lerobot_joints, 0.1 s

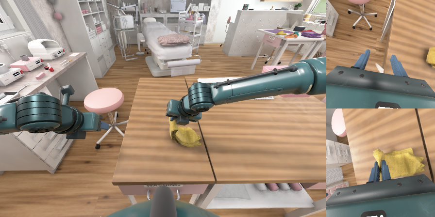R joints 107 30 -116 114 65 -51 -80, 491 -45 910, 48 25 -84, 0 -96 -28, 8. L joints 93 69 -95 139 56 -76 -105, 419 235 940, 57 -1 -82, 0 -100 2, 60. Torso joints 344. Base. Head 0 40. Camera 114 1 1282, 77 0 -64, 0 -100 0
{"right_j1.pos": 107.4, "right_j2.pos": 29.8, "right_j3.pos": -116.3, "right_j4.pos": 113.5, "right_j5.pos": 65.1, "right_j6.pos": -51.3, "right_j7.pos": -80.3, "right_grip.pos": 7, "left_j1.pos": 93.0, "left_j2.pos": 69.2, "left_j3.pos": -95.1, "left_j4.pos": 139.0, "left_j5.pos": 56.0, "left_j6.pos": -75.9, "left_j7.pos": -104.9, "left_grip.pos": 54, "t1.pos": 344.0, "forward.pos": 0.0, "left.pos": 0.0, "turn_left.pos": 0.0, "pan.pos": 0.1, "tilt.pos": 40.1}

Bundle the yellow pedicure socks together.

{"right_j1.pos": 105.2, "right_j2.pos": 33.0, "right_j3.pos": -116.4, "right_j4.pos": 114.7, "right_j5.pos": 61.6, "right_j6.pos": -47.6, "right_j7.pos": -79.0, "right_grip.pos": 6, "left_j1.pos": 93.0, "left_j2.pos": 69.2, "left_j3.pos": -95.1, "left_j4.pos": 139.0, "left_j5.pos": 56.0, "left_j6.pos": -76.0, "left_j7.pos": -104.9, "left_grip.pos": 54, "t1.pos": 344.0, "forward.pos": 0.0, "left.pos": 0.0, "turn_left.pos": 0.0, "pan.pos": 0.1, "tilt.pos": 40.1}
